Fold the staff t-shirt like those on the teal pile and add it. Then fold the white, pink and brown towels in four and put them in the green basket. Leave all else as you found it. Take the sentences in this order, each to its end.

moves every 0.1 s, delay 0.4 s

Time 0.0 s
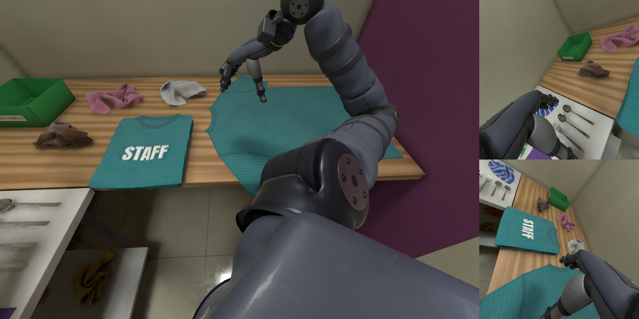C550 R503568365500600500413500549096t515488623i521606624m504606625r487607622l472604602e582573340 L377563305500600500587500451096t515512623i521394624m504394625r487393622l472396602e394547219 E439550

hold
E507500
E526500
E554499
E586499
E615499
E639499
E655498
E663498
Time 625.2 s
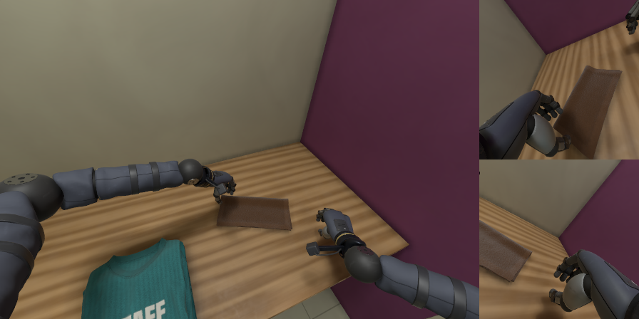C542 R571649335503592538512462592022t515528624i521565625m504565625r488566622l472568610e631592250 L490644362503600494434497425042t515482624i521425625m504425625r487424622l473422609e406573308 E500541

R505492494497500500500 L518500503499516505500
R506492494497500500500 L517500502500516504500
R506491494 L515502502501515501500
R506491493498500500500 L513504501501514498500
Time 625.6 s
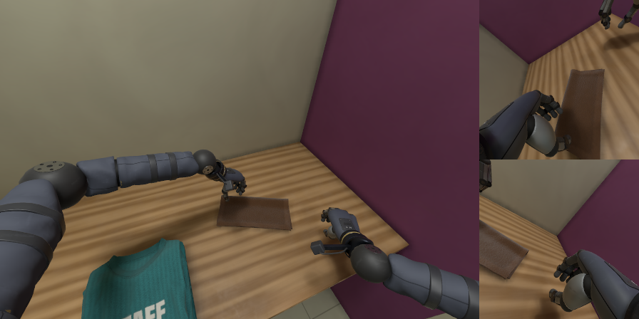C542 R573646333504593536513464592022t515528624i521565625m504565625r488566622l472568610e632589249 L497644363494600493420491441042t515482624i521425625m504425625r487424622l473422609e413571312 E500541

R505491493498500501500 L512507500500513497500
R505492494498500501500 L512509501501513497500
R505493494498500500500 L511511501501512497500
R505493495498500500500 L511512501501512497500
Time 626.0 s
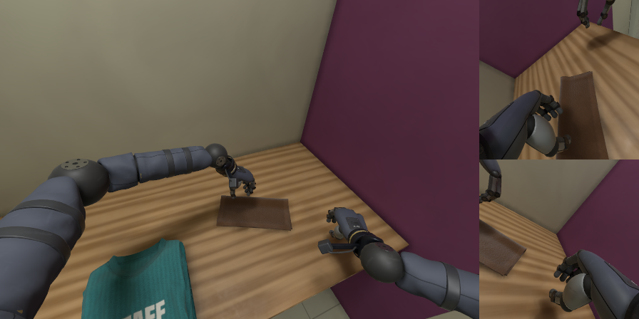C542 R576642330504595532513468594022t515528624i521565625m504565625r488566622l472568610e635582247 L504644364489599495408488463042t515482624i521425625m504425625r487424622l473422609e424573315 E500541

R504493495 L509513500501511497500
R504493495499500500500 L509513500501511497500
R504494495498500500500 L508513501501510497500
R504495495 L508513500500509497500
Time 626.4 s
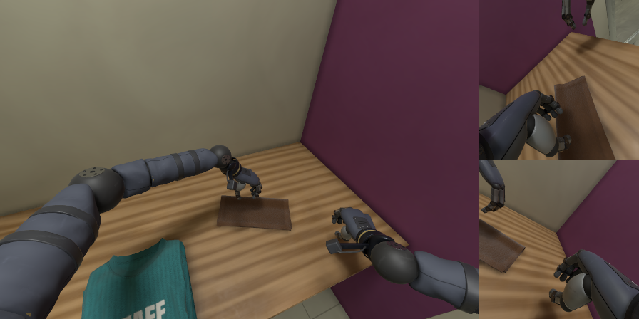C542 R578638327504596529513471595022t515528624i521565625m504565625r488566622l472568610e637576245 L509648365493600498402493481042t515482624i521425625m504425625r487424622l473422609e430580314 E500541

R503495495 L507512500500508498500
R503496496499500500500 L506511500501508498500
R503496497 L505510500501507498500
R502497497499500500500 L504509500500505499500
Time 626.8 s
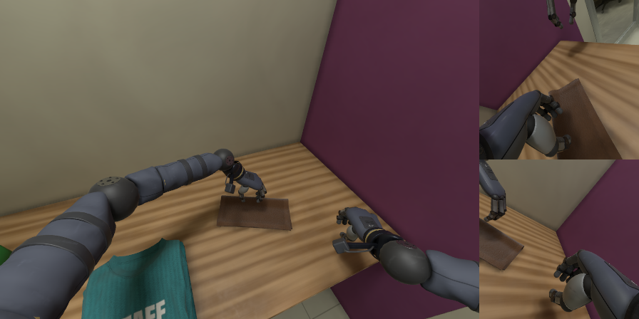C542 R580635325503596527513473595022t515528624i521565625m504565625r488566622l472568610e638571244 L513654365497600499400497496042t515482624i521425625m504425625r487424622l473422609e436585313 E500541

R501498498 L503505500500503499500
hold
hold
hold
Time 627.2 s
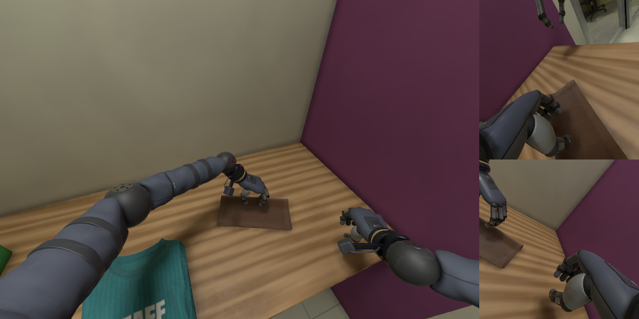C542 R581634324504596526513474596022t515528624i521565625m504565625r488566622l472568610e639568243 L515658365500600500400500505042t515482624i521425625m504425625r487424622l473422609e440588313 E500541

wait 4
L499506500
L499513500
L499519500500500501500
L500520500
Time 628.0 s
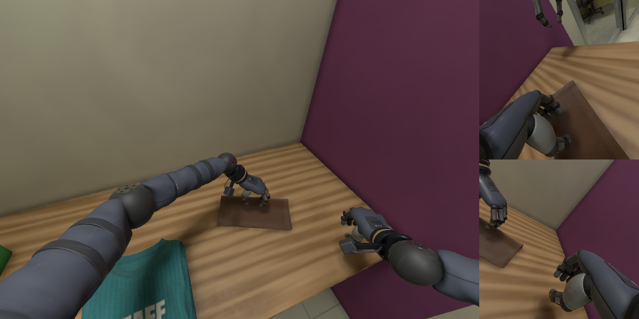C542 R581633323503597526513474596022t515528624i521565625m504565625r488566622l472568610e639567242 L516658365500600500400500507042t515482624i521425625m504425625r487424622l473422609e442589312 E500541

L500519500
L499515501500501500500
L500509500
hold
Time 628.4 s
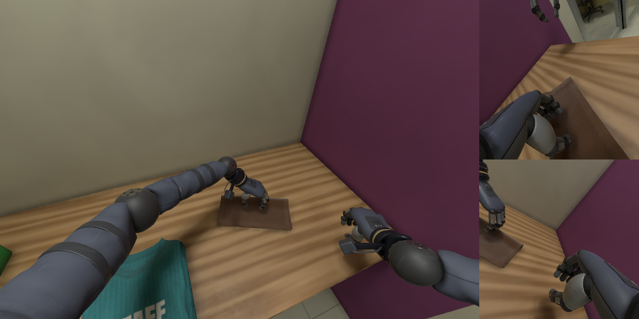C542 R581633323503597526513474596022t515528624i521565625m504565625r488566622l472568610e639567242 L516665365500600500400500507042t515482624i521425625m504425625r487424622l473422609e446592311 E500541

hold
hold
L499502500
L499506500
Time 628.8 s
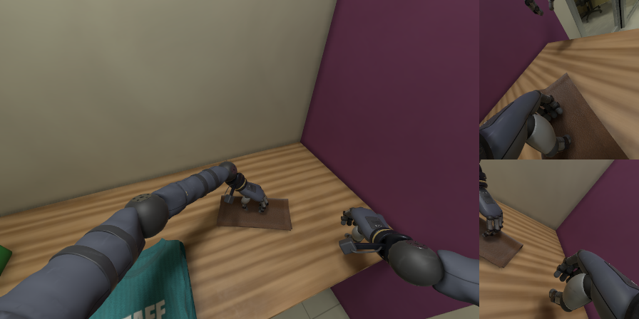C542 R581633323503597526513474596022t515528624i521565625m504565625r488566622l472568610e639567242 L516669365500600500400500508042t515482624i521425625m504425625r487424622l473422609e450594310 E500541

L500507500
L501506500
L500505500
L500504500
L499504500
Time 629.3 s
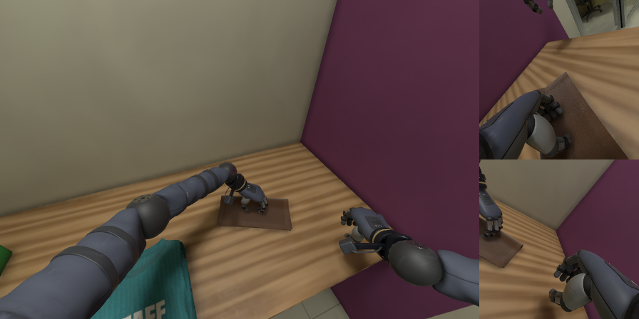C542 R581633323503597526513474596022t515528624i521565625m504565625r488566622l472568610e639567242 L515671365500600500400500508042t515482624i521425625m504425625r487424622l473422609e451595310 E500541

L500504499
L500505500
L500505500
hold
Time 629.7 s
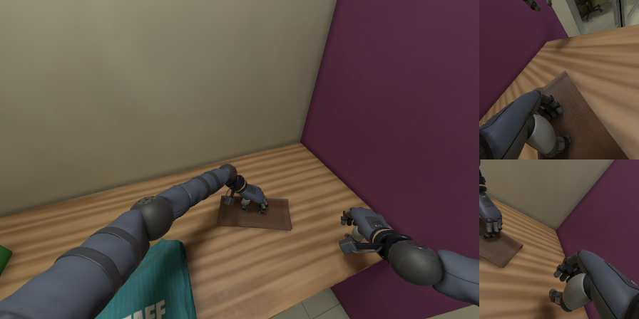C542 R581633323503597526513474596022t515528624i521565625m504565625r488566622l472568610e639567242 L515673365500600500400500508042t515482624i521425625m504425625r487424622l473422609e452595309 E500541

L499504500m500499501
Li500500501
hold
hold
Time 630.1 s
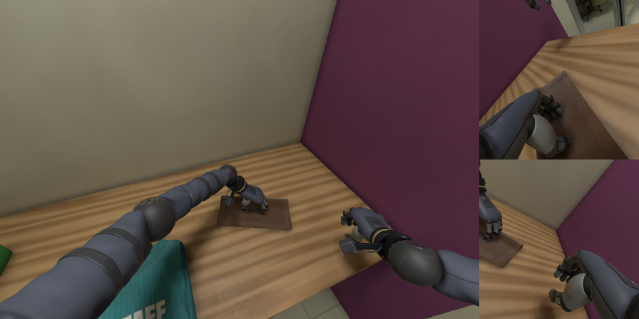C542 R581633323503597526513474596022t515528624i521565625m504565625r488566622l472568610e639567243 L516673365500600500400500508042t515482624i521425625m504425625r487424622l473422609e454596309 E500541

Lt500495500i500506500m500505500r500506500l500505500
hold
L499505500i500507499m500505500r500506500
Lt500496500i500507499m500505500r500506500l500505500
Lt500496500i500506500m500505500r500506500l500505500
Lt500495500m500505500r500506500l500505500
L498506500t500495500i500505500m500504500r500506500l500505500
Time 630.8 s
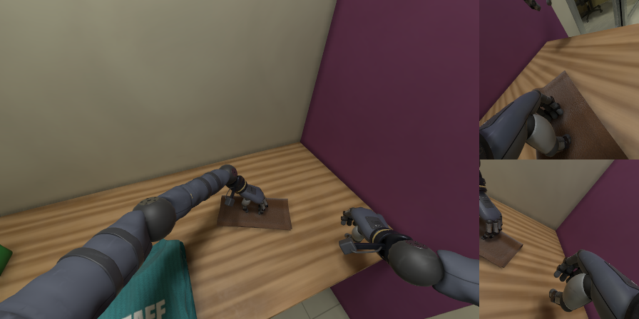C542 R581633323503597526513474596022t515528624i521565625m504565625r488566622l472568610e639567243 L516673365500600500400500508035t515480624i521429626m504429625r487429622l473426609e454596309 E500541

Lt500494500i500506500m500505500r500506499l500505500
Lt500494500i500507500m500505500r500506499l500505500
Lt500493499i500507499m500505500r500506500l500505500
L497506499t500493499i500508499m500505500r500505500l500505500
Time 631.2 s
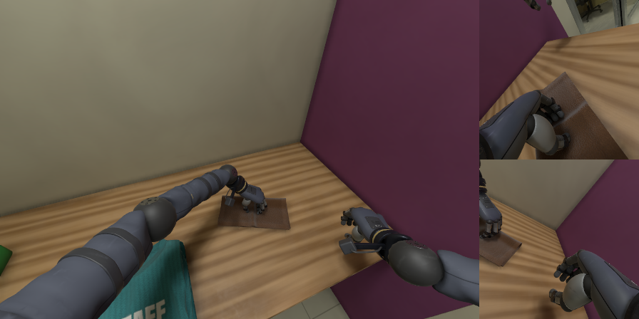C542 R581633323503597526513474596022t515528624i521565625m504565625r488566622l472568610e639567243 L516673365500600500400500508029t515478625i521434626m504434625r487436622l472432609e454596309 E500541

Lt500493500i500508499m500505500r500505500l500505500
Lm500505500r500506500l500506500
Lt501494500i500507500m500505500r500505500l500506500
Lt501492500i500507500m500505500r500506500l500506500
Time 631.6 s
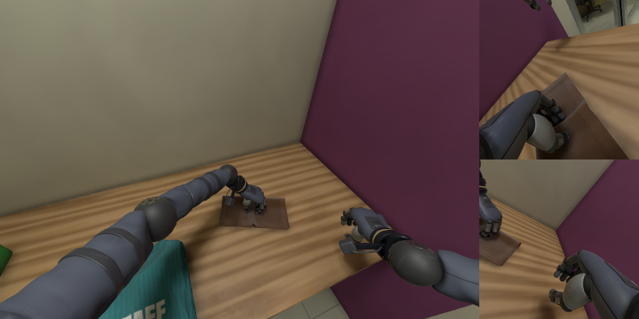C542 R581633323503597526513474596022t515528624i521565625m504565625r488566622l472568610e639567243 L516673366500600500400500508021t515475625i521438626m504438625r487442621l472437609e454596309 E500541

L498506500t501497499i500508498m500506499l500506500
Li500507498m500506499l500505500
L497506500i499503499m500506499r501503499
L497505500t501491498i499503499m500501499
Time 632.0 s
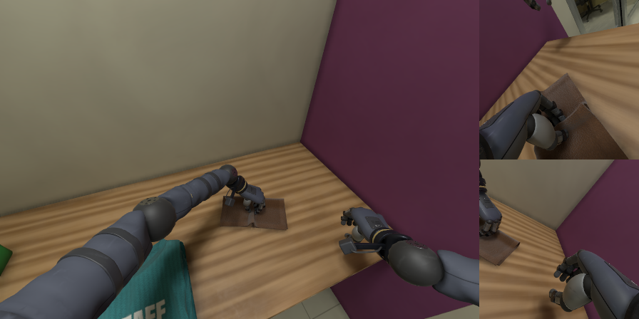C542 R581633323503597526513474596022t515528624i521565625m504565625r488566622l472568610e639567243 L516673365500600500400500508012t514471625i521445626m504443626r487448622l472444609e454596309 E500541

Lt502484496i499506497m500502498
Lt502477494i499508497m500504498
L497506500t503476493i499508496m500505498
Li499508497
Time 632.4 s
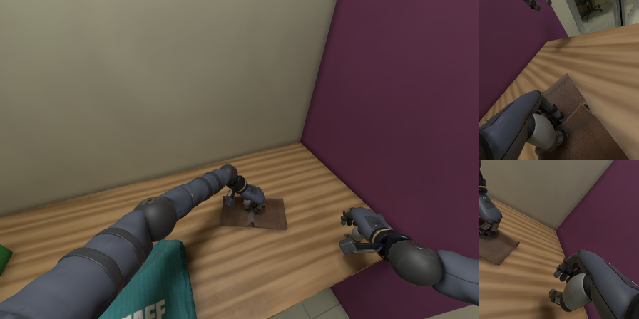C542 R581633323503597526513474596022t515528624i521565625m504565625r488566622l472568610e639567243 L516673365500600500400500508009t514472625i522449626m504447626r487452622l472451610e454596309 E500541

L498505499t503477493
Li499510496
Lt503477493i499510496m501505498
Li499511496
